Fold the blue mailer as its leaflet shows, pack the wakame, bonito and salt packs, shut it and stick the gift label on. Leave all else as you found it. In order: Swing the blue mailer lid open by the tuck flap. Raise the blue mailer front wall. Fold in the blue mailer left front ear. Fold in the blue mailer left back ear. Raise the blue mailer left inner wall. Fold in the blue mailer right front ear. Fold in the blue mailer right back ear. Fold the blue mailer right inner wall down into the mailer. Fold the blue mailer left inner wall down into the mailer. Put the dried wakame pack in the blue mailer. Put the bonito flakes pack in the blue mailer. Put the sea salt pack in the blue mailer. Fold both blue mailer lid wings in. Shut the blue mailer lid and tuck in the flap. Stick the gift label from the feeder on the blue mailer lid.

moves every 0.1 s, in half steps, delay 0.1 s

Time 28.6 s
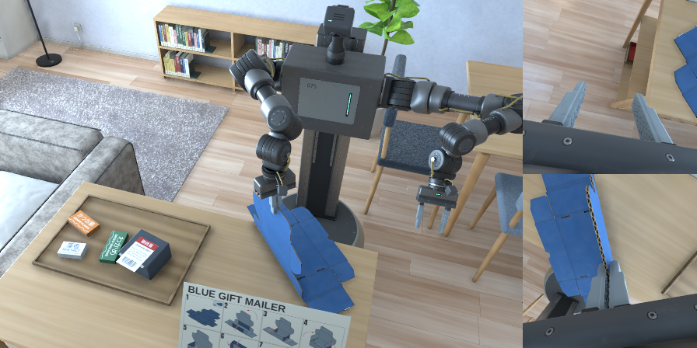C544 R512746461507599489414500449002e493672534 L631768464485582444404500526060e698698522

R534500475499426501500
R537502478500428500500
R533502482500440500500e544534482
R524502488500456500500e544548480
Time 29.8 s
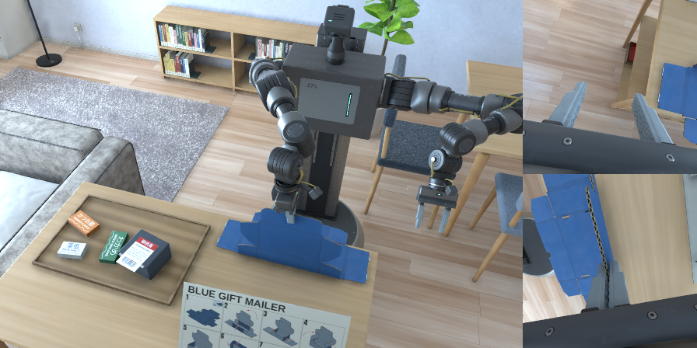C544 R522747453513599497472500404002e509684527 L632769464485582444404500526060e698698522

R487474504496500490540
R483464511496502487540
R484464518496510487531 L493500504501498501500
R491474534499526490500 L466512516510488513500
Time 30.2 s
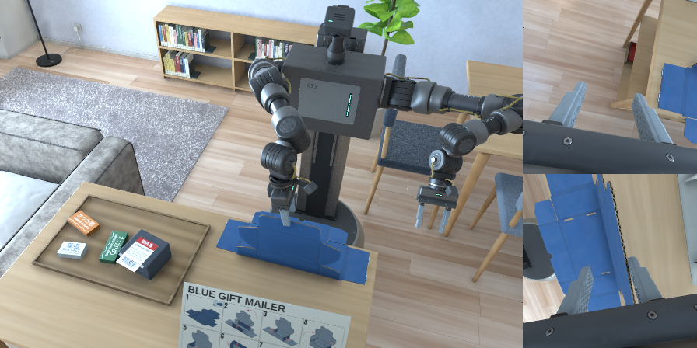C544 R520743454519598494472500404054e503681529 L632769464485582444404500526060e698698522

R500486552501542496500 L431526533518474524500
R510502574504562501500 L403538546525462534500
R514514587506578506503 L386544554528456540500e418484432
R510534579507588507500e440496519 L379548559530454543500e412492432
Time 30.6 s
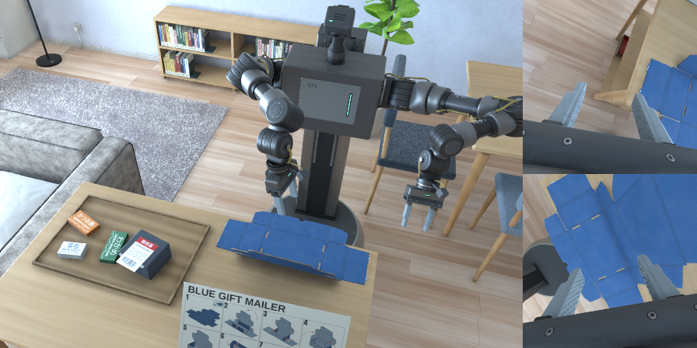C544 R520740465520597488445501417070e485673534 L619773470480585451402483509060e690696514

R502556559507594507505e474498508 L379546559532452544500
R490584530507596504500e492522489 L382548559532452544500
R477604505507596502500e498550472 L380546557532452544500
R468620489506590500500e506562466 L377546554530454546500
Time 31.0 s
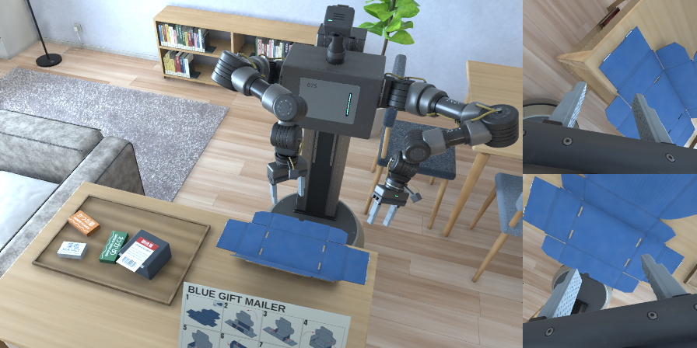C544 R520751477505598483405500469078e477674536 L594783482469587461415456470060e670696500

R468626484506578500500e511570465 L376544556530454546500
R479626487503552500500 L380542554529454544500
R489626494500528500500 L383538554530454543500
R496606499500512500500 L400532543525462537500
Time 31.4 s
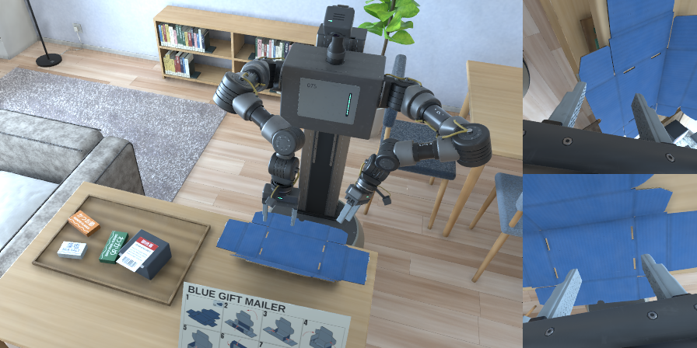C544 R514777475497599487403500523078e478689528 L568793494454582466448444435060e649706490

R497580500 L426524533518472527500
R501544501 L461512518510484516500
L489502505504494507500
hold
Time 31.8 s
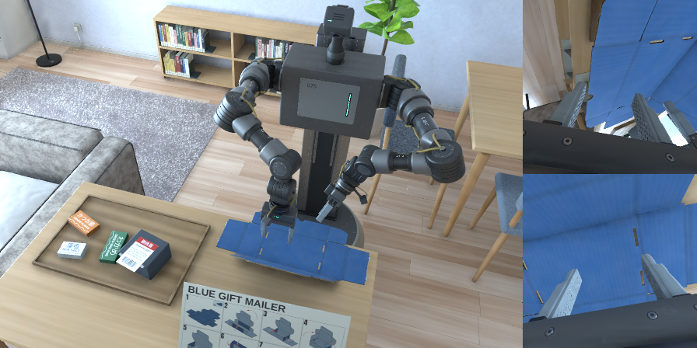C544 R513795474496599487404500528078e478702525 L552798501445577467475447419060e635717486

hold
L500500500
hold
R500524500
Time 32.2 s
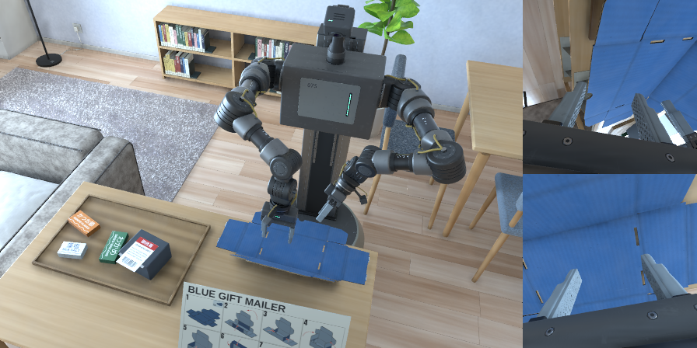C544 R514795474496599487404500528078e478702525 L552798501445576467476447418060e636717486

R500566500
R499580501500502500500 L500510500496500501500
R497558500 L499530499489500503500e504548501
R499530499 L500544500484502504500e521576505
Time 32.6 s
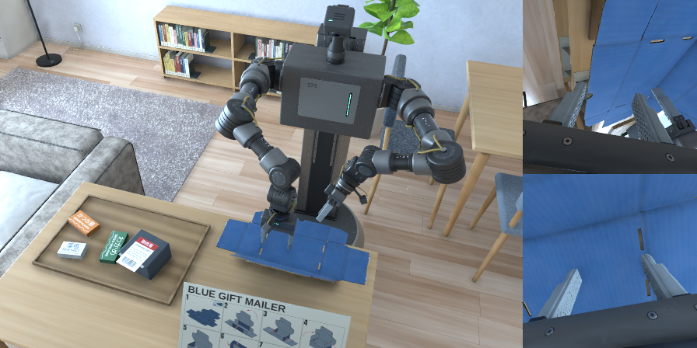C544 R514805474496599487404500529078e479709523 L552799501444576466477446419060e637719486

R501522501 L501546501484502504500e539600512
R501518501 L502534493487500504500e544586516
R501520501 L496518476
L488496464503500500500
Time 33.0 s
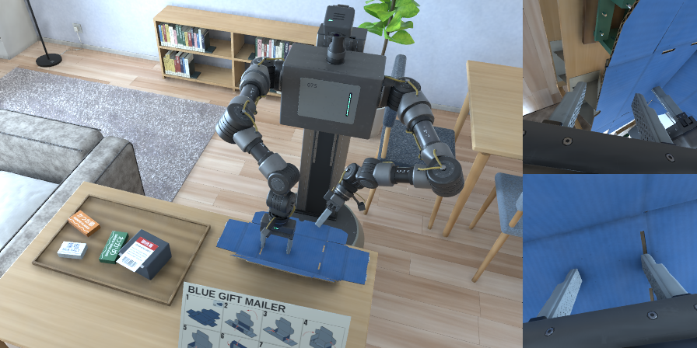C544 R513809474496599486404500529078e479712523 L552808501442571459477438425060e642736488

L488476467514500497500
L491464470523500495500
R503520503 L492458469530500491500
R503520503 L488462462534498489500
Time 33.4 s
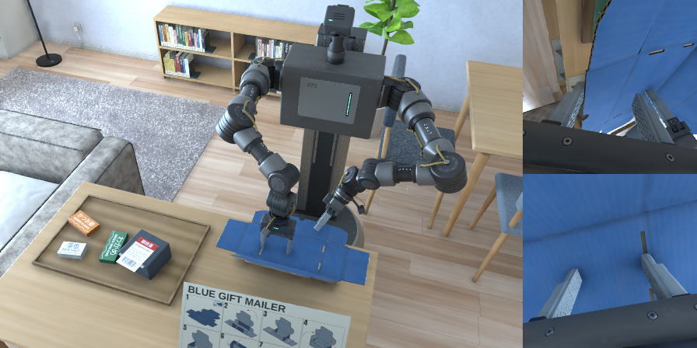C544 R513809474496599486404500529078e479712523 L551804496443575465476445420061e642727487

R501520504 L484470454538498488500
L481482449541498488500
L481492443541498488500e476472498
L481500443537498489500
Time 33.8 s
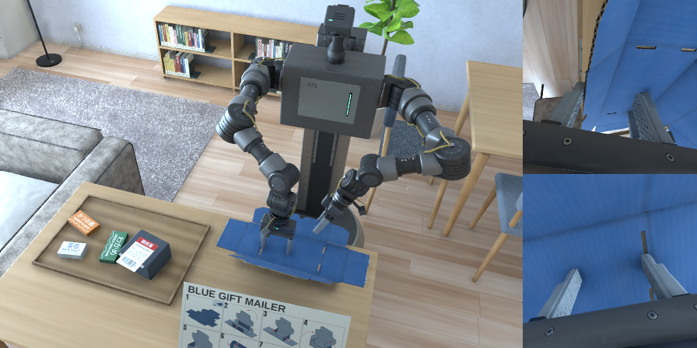C544 R513809474496599485405500530078e479712523 L549798489451586489471472408061e640715487

L483508442531498489500
L484514446524498491500
L483516445514498495500
L484520449506498497500
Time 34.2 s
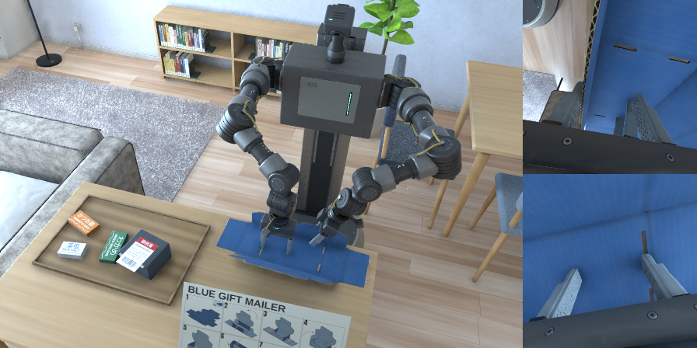C544 R513809474495599486405500530078e479712523 L545798478457590510470497405061e631713486

L488522456
L493506473500498500475
L500476492
L505452509494504500464
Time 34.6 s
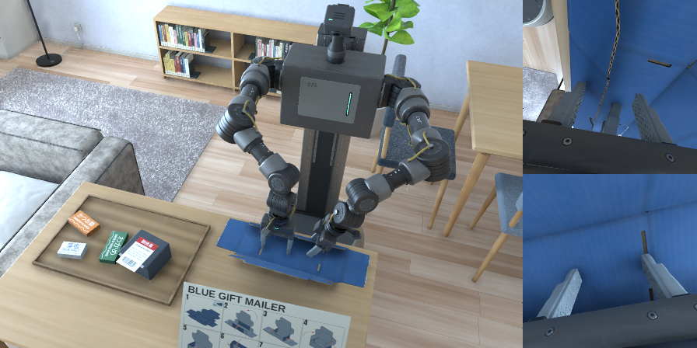C544 R513809474496599486405500530078e479712523 L543800471458590514471501404061e625715486

L510442519490514501500
L517450523482532501472e524446508
L526468527469554499500e518442510
L533484529460572499493
